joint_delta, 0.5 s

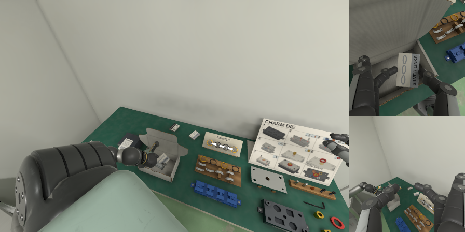R joints 30 44 -2 118 -61 20 164, 524 -108 1391, 27 96 -7, 95 -28 -11, 32, tips 0 -26 145, 23 101 131, 0 24 146, -23 101 131. L joints -34 10 39 130 -68 -42 136, 349 372 973, 58 -7 -81, -11 -99 1, 44, tips 0 35 145, 23 -86 142, 0 -27 147, -23 -86 142. Torso joints 922. Base. Camera 115 55 1655, 55 49 -67, 67 -75 0

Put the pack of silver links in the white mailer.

R500500500500500500500501t500500500i500502499m500500500r500502499 L556466422447589314518485t500489498i500498498m500517496r500497498 B500500500
